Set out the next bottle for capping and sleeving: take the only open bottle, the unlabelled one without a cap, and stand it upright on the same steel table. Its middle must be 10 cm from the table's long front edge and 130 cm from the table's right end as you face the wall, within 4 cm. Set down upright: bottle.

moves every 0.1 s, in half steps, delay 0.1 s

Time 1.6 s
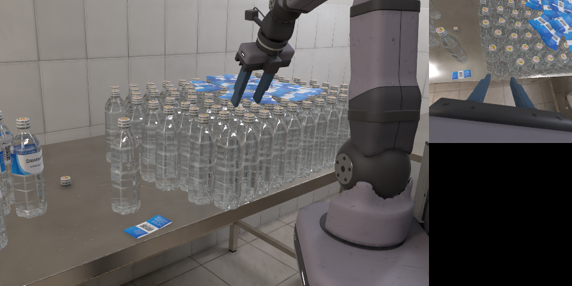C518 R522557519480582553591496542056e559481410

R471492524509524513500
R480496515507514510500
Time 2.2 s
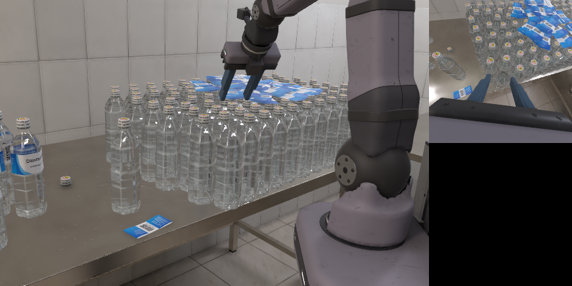C518 R517556523482578560596500529056e558481411

hold
hold
R503500499
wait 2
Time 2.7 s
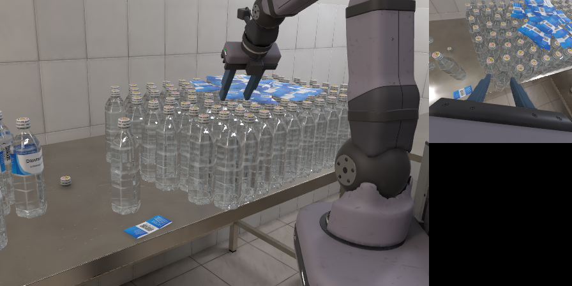C518 R517556523482578560596500529056e558481411

R499502502
R502514510
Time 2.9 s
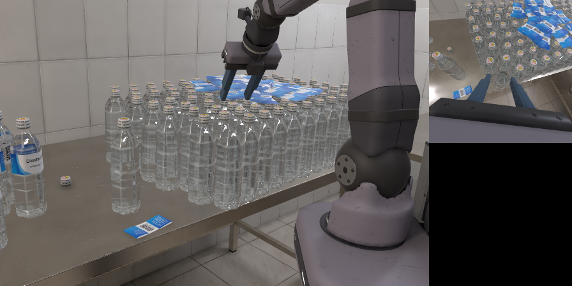C518 R517556523482578560596500529056e558481411

R505528522
R505544533
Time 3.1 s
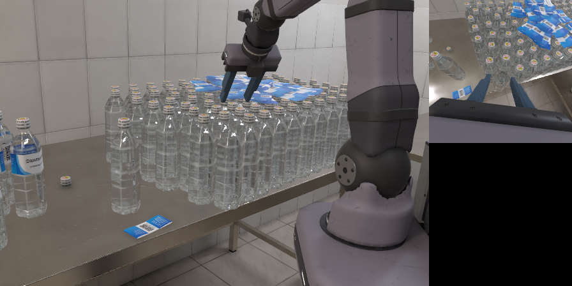C518 R518559525482578560596500529056e557482413

R503556541
R500562544
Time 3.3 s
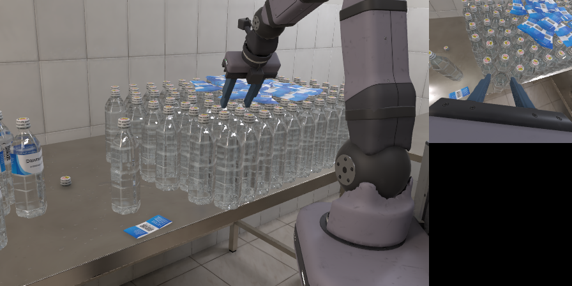C518 R518565529482578560596500529056e555483419

R498560543
R497552536
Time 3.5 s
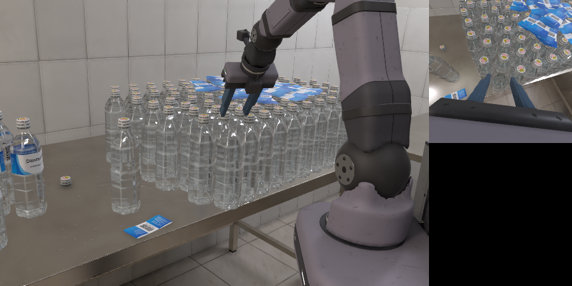C518 R518572534482578560596500529056e554485425

R495540526
R495526515
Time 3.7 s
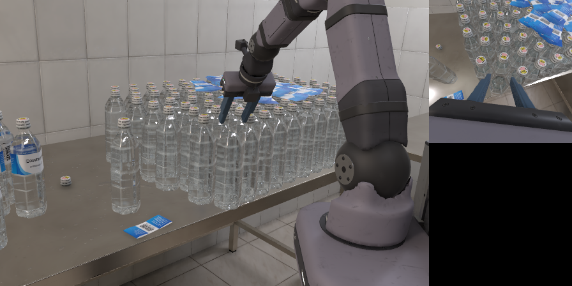C518 R517577537482578560596500529056e552487429

R498516510
hold
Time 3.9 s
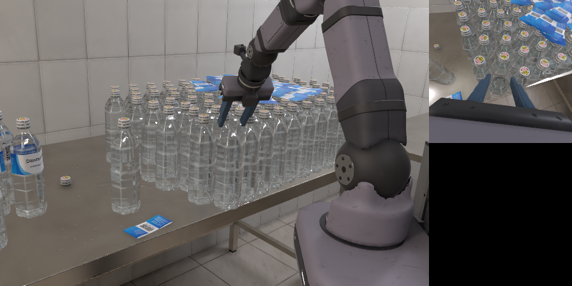C518 R517579538482578560596500529056e552488431

hold
R500500500500500500460
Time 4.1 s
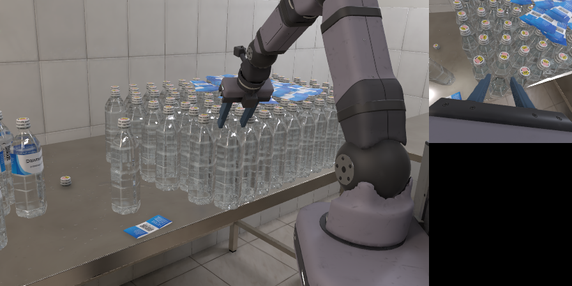C518 R517579538482578560596500529056e552488431

R498500499500500500460
R498500499500500500461
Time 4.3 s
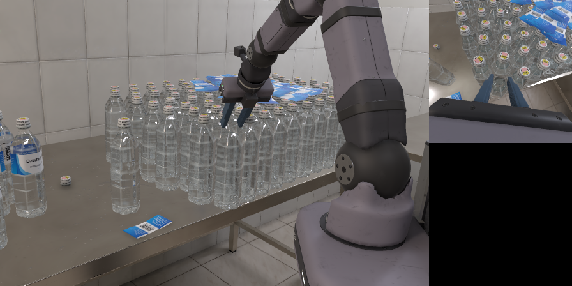C518 R517579538482578560596500529024e552488431

R500500500
hold
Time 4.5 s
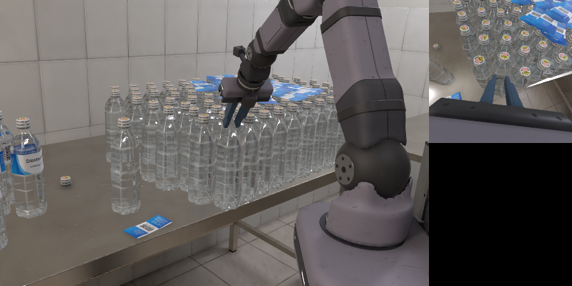C518 R517579538482578560596500529024e552488431

R502492501
R503484499
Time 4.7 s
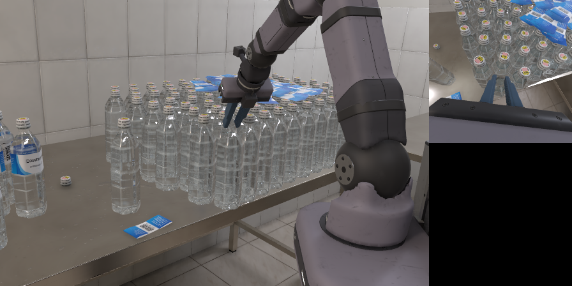C518 R517579538482578560596500529024e552488431

R504472495
R506460492
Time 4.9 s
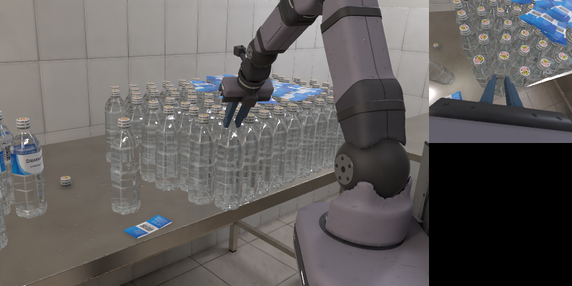C518 R517578538482579559596500529024e552488430

R509462491
R511470485
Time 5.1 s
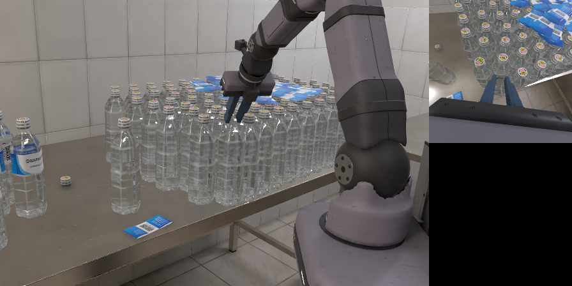C518 R518574537482578560596500529024e553487428

hold
R502488496
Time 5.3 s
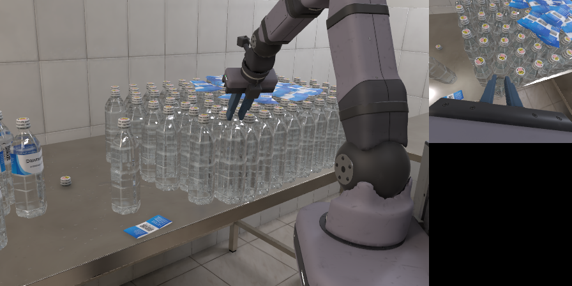C518 R519572536482578560596500529024e554486426

hold
hold
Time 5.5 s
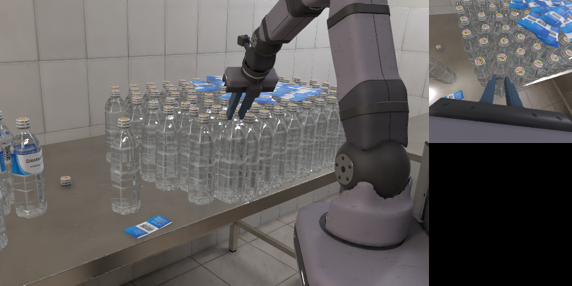C518 R519572536482578560596500529024e554486426

hold
hold
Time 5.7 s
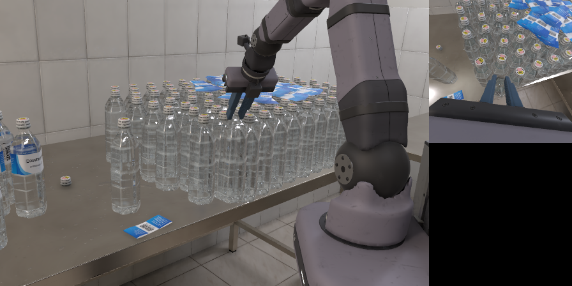C518 R519572536482578560596500529024e554486426

R501492498
hold
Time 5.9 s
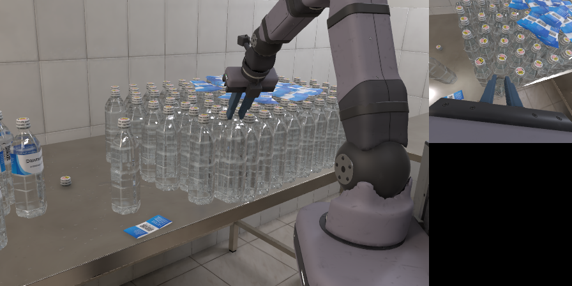C518 R519572536482578560596500529024e554486426

hold
R500492496
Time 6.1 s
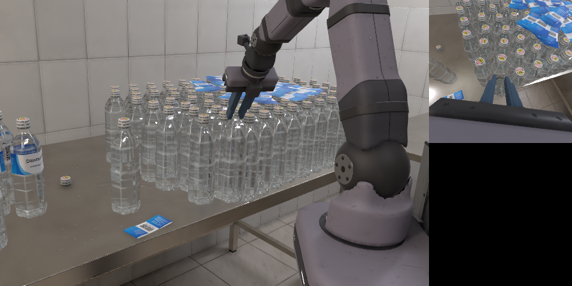C518 R519572536482578560596500529024e554486426

hold
R500494496
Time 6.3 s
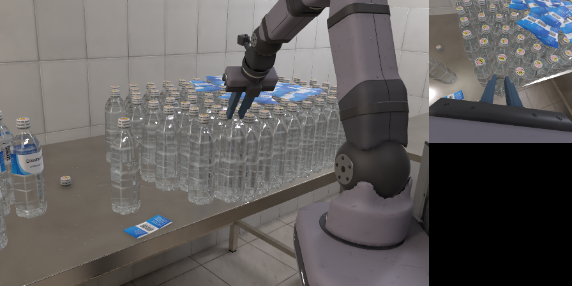C518 R519572536482578560596500529024e554486426

R499496484502498501500
R493494468502496501500
